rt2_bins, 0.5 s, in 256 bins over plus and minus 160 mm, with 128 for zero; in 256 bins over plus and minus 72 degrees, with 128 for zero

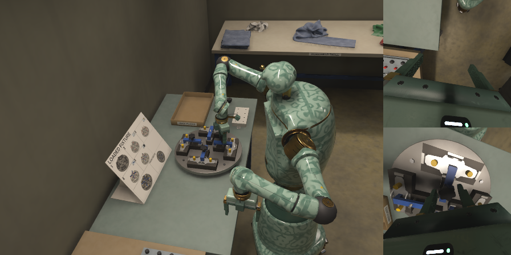R 367 -145 949, 0 0 -100, -25 97 0, 48. L 341 451 1045, 0 0 -100, -94 34 0, 110. Base. Camera 453 1275 2126, 4 -79 -61, -100 1 -9

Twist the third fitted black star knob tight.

0 128 128 128 128 128 129 230 128 128 128 128 128 128 0 128 128 128
